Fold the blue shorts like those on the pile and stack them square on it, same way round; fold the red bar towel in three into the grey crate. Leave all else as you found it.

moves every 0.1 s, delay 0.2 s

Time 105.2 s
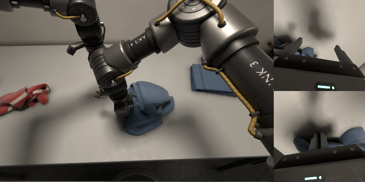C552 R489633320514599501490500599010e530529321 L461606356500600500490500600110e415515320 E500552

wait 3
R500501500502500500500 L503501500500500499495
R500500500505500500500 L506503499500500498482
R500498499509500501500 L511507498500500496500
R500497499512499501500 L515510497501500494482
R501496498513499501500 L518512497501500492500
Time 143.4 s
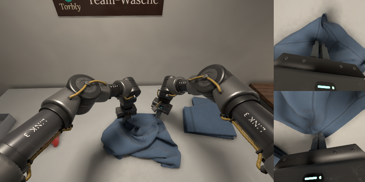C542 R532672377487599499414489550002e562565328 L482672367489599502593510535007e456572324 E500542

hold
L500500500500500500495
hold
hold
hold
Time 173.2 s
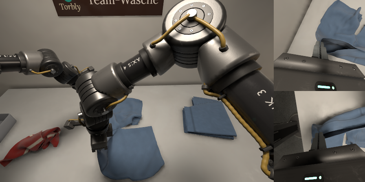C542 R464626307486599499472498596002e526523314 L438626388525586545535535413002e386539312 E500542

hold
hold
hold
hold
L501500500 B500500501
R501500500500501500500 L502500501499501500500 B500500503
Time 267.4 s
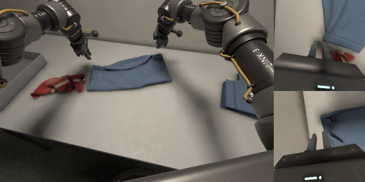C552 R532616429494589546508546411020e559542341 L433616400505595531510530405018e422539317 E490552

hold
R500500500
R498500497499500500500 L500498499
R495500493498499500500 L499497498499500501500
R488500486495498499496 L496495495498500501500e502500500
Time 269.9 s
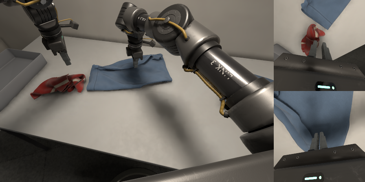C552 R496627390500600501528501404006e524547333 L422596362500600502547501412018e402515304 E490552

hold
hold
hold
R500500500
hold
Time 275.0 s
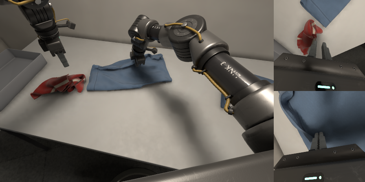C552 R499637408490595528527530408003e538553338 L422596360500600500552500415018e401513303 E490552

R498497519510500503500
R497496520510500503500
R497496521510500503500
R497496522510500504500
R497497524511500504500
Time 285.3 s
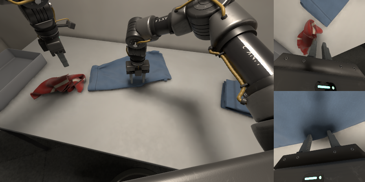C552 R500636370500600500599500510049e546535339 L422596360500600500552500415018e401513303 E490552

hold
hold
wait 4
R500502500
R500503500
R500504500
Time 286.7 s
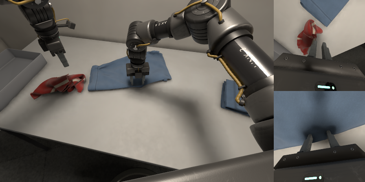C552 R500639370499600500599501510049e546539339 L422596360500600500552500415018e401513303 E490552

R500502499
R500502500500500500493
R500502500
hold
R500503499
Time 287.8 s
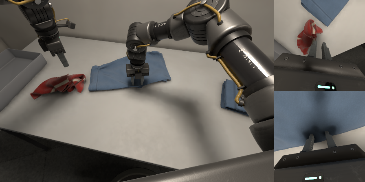C552 R500639370499600500599501510038e546539339 L422596360500600500552500415018e401513303 E490552

R500503500500500500493
hold
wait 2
R500503499499500500495
hold
hold
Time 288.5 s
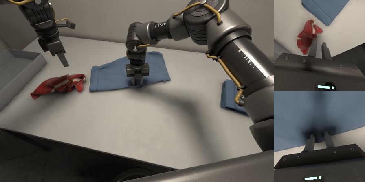C552 R500640370500600500599500510028e546540339 L422596360500600500552500415018e401513303 E490552

R500503500500500500500
R500503500500500500492
hold
hold
hold
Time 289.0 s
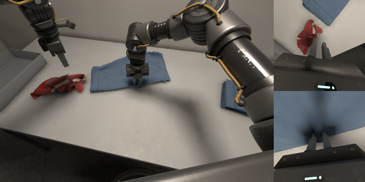C552 R500640370500600500599500510021e546540340 L422596360500600500552500415018e401513303 E490552

R500503499500500500494
hold
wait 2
R500503499499500500493
hold
hold
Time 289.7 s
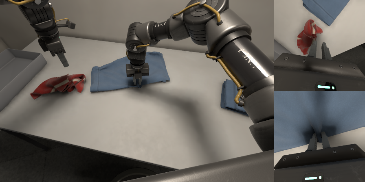C552 R500639370500600501599500510016e546540339 L422596360500600500552500415018e401513303 E490552

hold
R500503499500500500494
hold
hold
hold
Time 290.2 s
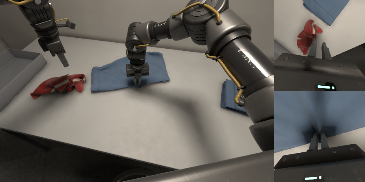C552 R500639370500600500599500510011e545539339 L422596360500600500552500415018e401513303 E490552

R500503499500500500495
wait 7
R501500496499500501500
R501498492
R502496485499501501500
R503496478
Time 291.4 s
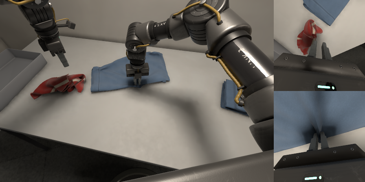C552 R500639369499600500599500510010e547539339 L422596360500600500552500415018e401513303 E490552

R504497474500500501500
R504499472501500502500
R503500472502500503500
R503501472503500505500
R502501472504500506500
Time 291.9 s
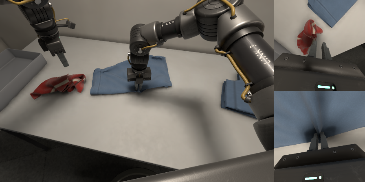C552 R502638358497600501599503510009e555536340 L422596360500600500552500415018e401513303 E490552

R502501473505500506500
R502501479504500505500
R501501486503500504500e508500500
R500501493
hold
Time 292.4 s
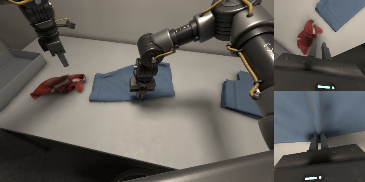C552 R503638345488599509599511510009e564537341 L422596360500600500552500415018e401513303 E490552

hold
hold
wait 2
R498501500 L501500500 B500500497
R497501500 L503500501 B500500494
R497500500500499500500 L506500503500501500500 B500500491
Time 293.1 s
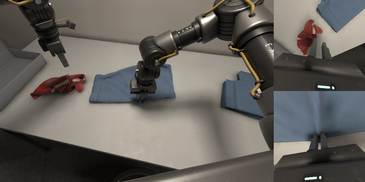C552 R503638344487599510599512510009e564537341 L422596360500600500552500415018e401513303 E490552

R496500500 L507500504500502500500 B500500488
R494500500500498500500 L507500504 B500500485
R492501500500498500500 L507499504500501500500 B500500483
R489500500500497500500 L507499503500501500500 B500500482
R486500499500497500500 L506500502500501500500 B500500480
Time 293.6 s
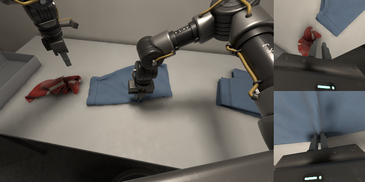C552 R500639344487599509598512513009e561537341 L425596362500600500551500414018e404514304 E490552

R484500499500497500500 L504500502500501500500 B500500478
R484501499500496500500 L504500502500501500500 B500500477
R483501499500496500500 L504500502 B500500477
R481500499500496500500 L503500501 B500500476
R480500498500496500500 L502500501 B500500476
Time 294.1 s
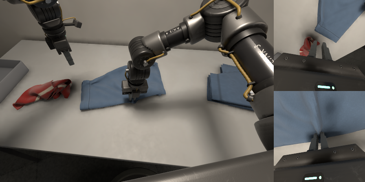C552 R492639344486599508597512519009e554538340 L427596363500600500549500413018e406514305 E490552

R480500497501495500500 B500500477
R480500497501495500500e479497496 L499500499 B500500478
R480500497500495500500e480498496 B500500479
R481500497500496500500 L497499499 B500500481
R482501496500496500500 L497500499 B500500483
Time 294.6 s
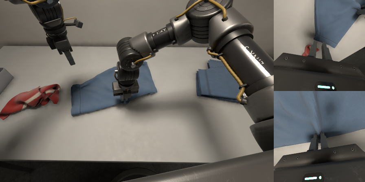C552 R481638343485599507595512528009e544538339 L428596363500600500549500413018e407514305 E490552

R483500496500496500500 L496500498 B500500485
R485500497500497500500 L495500497500499500500 B500500487
R486500497500497500500 L494499497 B500500490
R488500497 L494500496500498500500 B500500493
R490500497500498500500 L493500496 B500500496
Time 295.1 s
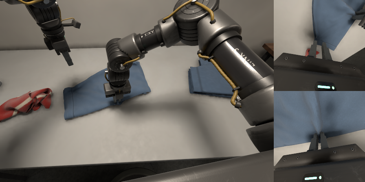C552 R473639341485599506594512533009e536539337 L425596362500600500550500413018e404514305 E490552

R492500498 L493500496500499500500
R493500498500498501500 L493499497500499500500
R495500499 L495500497
L497500498500499500500
hold
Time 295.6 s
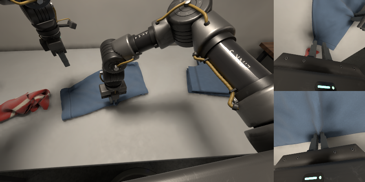C552 R469639340485599506592512536009e534539336 L422596360500600500552500414018e402513303 E490552

hold
E501499
E514491
E536476
E557462
E560460
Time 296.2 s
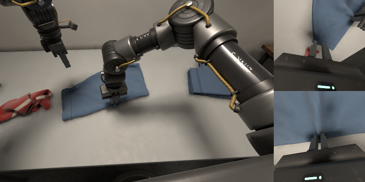C551 R472639340485599506593512534009e536539335 L425596362500600500550500413018e403514305 E491551

E543471
hold
hold
hold
hold
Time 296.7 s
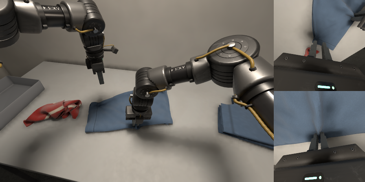C542 R498642342487599510599512512009e559543322 L458599374500600500529500404018e423517324 E505542

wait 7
L501500502500498500500
L502500505501494499505
L505501508502489499500
L507502512503486499509
L509503514503483498500
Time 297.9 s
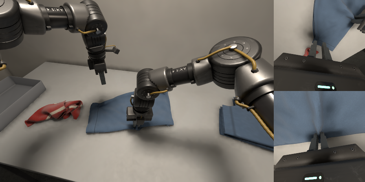C542 R499642342487599510599512511009e560543322 L459600376501600501536501407023e424518325 E505542

L510504515503482498503
L511504515503482498500
L512504515503482498504
L512504514503481497500
L513504514503481497504
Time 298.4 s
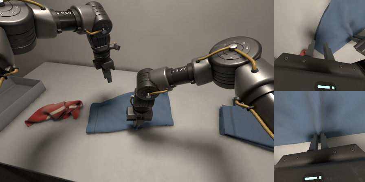C542 R499642342487599510599512511009e560543322 L464602383503600506563503422034e429523327 E505542

L513505515502482497500
L514505515502482497503
R500500500 L515506515503481497500
L516506514503481496504
L516506514503482496500
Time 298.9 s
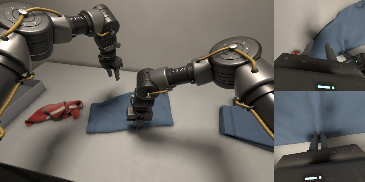C542 R499642342487599510599512511009e560543322 L470604390505599511583502445041e435527329 E505542

L516506514502482496503
L517506514502482496500
L519507514502482496503
L521508514502482496500
L521509513502482496503
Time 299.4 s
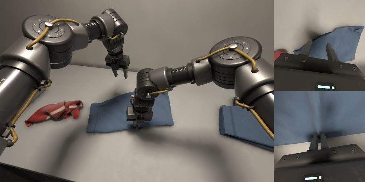C542 R499642342487599510599512511009e560543322 L480607398507598517597497478051e448535330 E505542

L521509513502482496500e534517496
L519508512502484496500
L515506510502488497500
L511504506502492498500
L505502503501496499500
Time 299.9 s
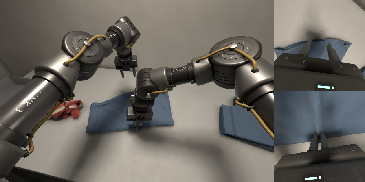C542 R499642342487599510599512511009e560543322 L489611404508597522599490506054e465544328 E505542

hold
hold
hold
hold
L502504498
L504509496501500500500e489498505
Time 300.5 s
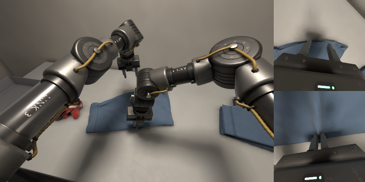C542 R499642342487599510599512511009e560543322 L491612405508597523599489509054e467545327 E505542

L508517491502501501500
L511521489504502502500
L513525487504503502500
L513527488503502502500
L512530489502502503500
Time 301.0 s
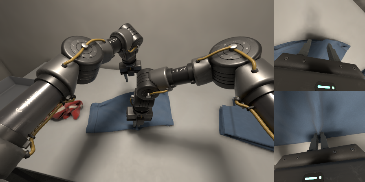C542 R499642342487599510599512511009e560543322 L494618402507596526599491508054e461545329 E505542

L511531490501502504500
L509531492501501504500
L508529494501501503500
L505523495500500503500
L503515497500500502500
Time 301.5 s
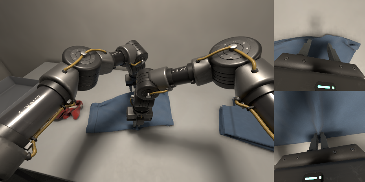C542 R499642342487599510599512511009e560543322 L500635396502596529600497504054e462555329 E505542

L502506499
hold
hold
L500500500
L500500500500500500497
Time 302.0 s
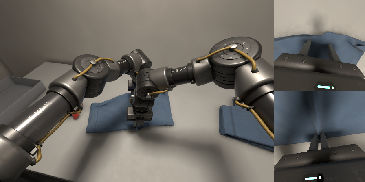C542 R499642342487599510599512511009e560543322 L501640395500596530600499504054e465558329 E505542

hold
hold
L500502500
L500503501
L500503501
L500503501
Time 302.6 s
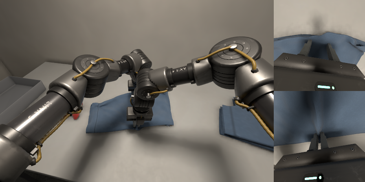C542 R499642342487599510599512511009e560543322 L501641395500596530600499504051e465558328 E505542

L500503501
L499503501
L499502501
L499503501
L500503501
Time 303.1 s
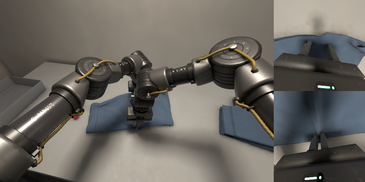C542 R499642342487599510599512511009e560543322 L501642396500596530600499504051e466560328 E505542

L500504501
hold
hold
hold
L500503500500500500494
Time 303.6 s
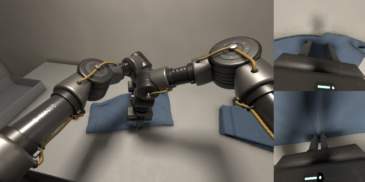C542 R499642342487599510599512511009e560543322 L501643396500595530600499504051e467560328 E505542

hold
L500503501
hold
L500504500500501500494
hold
hold
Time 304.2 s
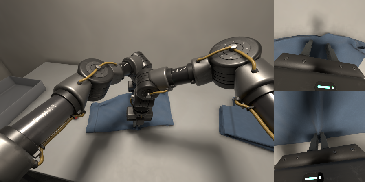C542 R499642342487599510599512511009e560543322 L501643397499595530600499504040e467561328 E505542

hold
L501503500499500499493
hold
L501504500500500500500
hold
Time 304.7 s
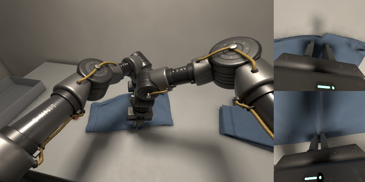C542 R499642342487599510599512511009e560543322 L501643397500596529600499504033e467560328 E505542

L500504500500500500494
hold
hold
hold
L501504500500500500493
hold
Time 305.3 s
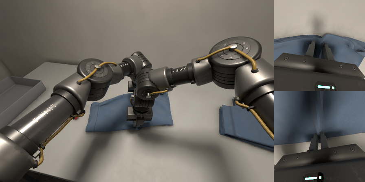C542 R499642342487599510599512511009e560543322 L501643397500595530600499504028e467561328 E505542

hold
hold
L500504500499500500494
hold
hold
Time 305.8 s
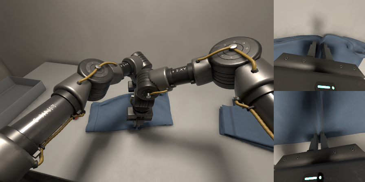C542 R499642342487599510599512511009e560543322 L501643397499595530600499504017e467561328 E505542

hold
L500504500500501499493
hold
L501504500500500500500
hold
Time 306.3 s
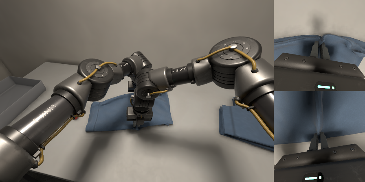C542 R499642342487599510599512511009e560543322 L501643397500595530600499504010e467561328 E505542

L501504500500500500497
hold
hold
L500503500
hold
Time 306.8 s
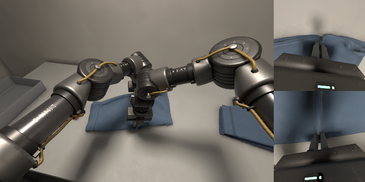C542 R499642342487599510599512511009e560543322 L501643397500595530600499504006e467561328 E505542

L500504500
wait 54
R500498500 L500502500
R500496500 L500500500
R500492501 L500495500
R500489500 L500490500
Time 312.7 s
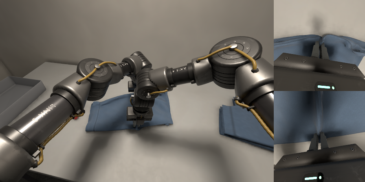C542 R499642342487599510599512511009e560543322 L501643396500595530600499504005e467560328 E505542

R500486500 L500487500
R500487499 L500487500
R500490500 L500490500
R500493500 L500493500
hold
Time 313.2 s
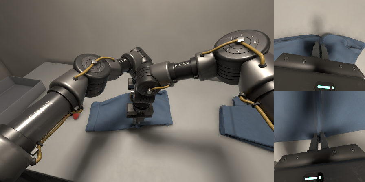C542 R499636342486599510599512511009e561538321 L501637396500595530600499504005e466556328 E505542

hold
hold
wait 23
L499499500
R498499500 L498499500 B500500498
R496499500500499500500 L495499501500499500500 B500500494
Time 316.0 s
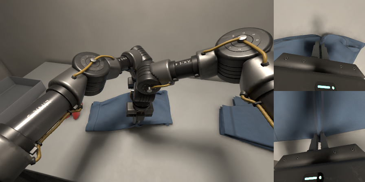C542 R499635342486599510599512511009e561538321 L501637396500595530600499504005e465556328 E505542

R495500499 L494500500 B500500488
R495500499500499500500 L492500500500499500500 B500500484
R493500499500498500500 L489500500500498500500 B500500481
R490499500500497500500 L485500500500497500500 B500500480
R487500500500497500500 L481500500500497500500 B500500479
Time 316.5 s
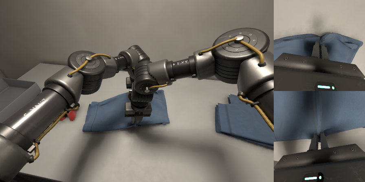C542 R496635342486599510598512513009e558538321 L497637396499596530600499506005e461555330 E505542

R485500499500497500500 L478500500500497500500 B500500480
R484500498500497500500 L477500499500497500500 B500500482
R484499498500496500500 L478500498500496500500 B500500485
R486499499500497500500 L480500498500497500500 B500500489
R488500499500497500500 L483500499500497500500 B500500494
